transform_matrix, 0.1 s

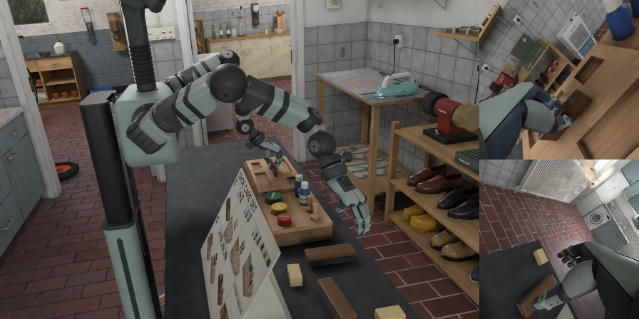R 563 -469 199, 0 0 -100, 40 -92 0, 76, tips 13 -5 105, 18 84 105, 3 84 105, -11 84 102. L 470 118 102, 2 -3 -100, -100 0 -2, 6, tips 13 -28 105, 18 -47 107, 3 -47 105, -10 -46 102. Base. Camera 251 -1259 728, 6 92 -39, 99 -10 -8
right matrix: 0.918 0.396 0.000 0.563 0.396 -0.918 0.003 -0.469 0.001 -0.003 -1.000 0.199; gripper: 0.076; thumb: 0.013 -0.005 0.105; index: 0.018 0.084 0.105; middle: 0.003 0.084 0.105; ring: -0.011 0.084 0.102
left matrix: -0.004 -1.000 0.016 0.470 -0.999 0.003 -0.032 0.118 0.032 -0.016 -0.999 0.102; gripper: 0.006; thumb: 0.013 -0.028 0.105; index: 0.018 -0.047 0.107; middle: 0.003 -0.047 0.105; ring: -0.010 -0.046 0.102
base: 0.000 0.000 0.000

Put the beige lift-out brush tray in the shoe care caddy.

right matrix: 0.918 0.396 0.000 0.563 0.396 -0.918 0.002 -0.469 0.001 -0.002 -1.000 0.199
left matrix: -0.004 -1.000 0.016 0.471 -0.999 0.003 -0.032 0.118 0.032 -0.016 -0.999 0.100; gripper: 0.000; thumb: 0.015 -0.063 0.087; index: 0.015 -0.021 0.094; middle: 0.004 -0.039 0.101; ring: -0.010 -0.041 0.100
